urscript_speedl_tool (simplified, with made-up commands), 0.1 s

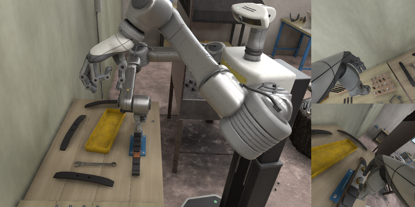R -49 783 1061, 0 100 1, -1 -1 100, 14, tips 16 29 122, 18 72 123, 7 47 80, -11 43 71. L -116 315 605, 0 100 0, 98 0 19, 49, tips 13 -18 134, 25 -83 135, 6 -83 135, -11 -44 71. Base. Camera 939, 3 52 86, 100 -5 0

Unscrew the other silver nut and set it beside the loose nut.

right: speedl(in_tool([0.002, -0.010, 0.010, 0.00, 0.00, 0.00]), a=5)
right: rq_move(228)
right: set_thumb([0.010, 0.040, 0.000])
right: set_index([0.015, -0.027, 0.011])
right: set_middle([0.000, 0.000, 0.000])
right: set_ring([0.000, 0.000, 0.000])
left: speedl(in_tool([-0.001, -0.003, 0.002, 0.00, 0.00, 0.00]), a=5)
left: rq_move(134)
left: set_thumb([0.000, 0.000, 0.000])
left: set_index([0.000, 0.000, 0.000])
left: set_middle([0.000, 0.000, 0.000])
left: set_ring([0.000, 0.000, 0.000])
set_base([0.000, 0.000, 0.00])
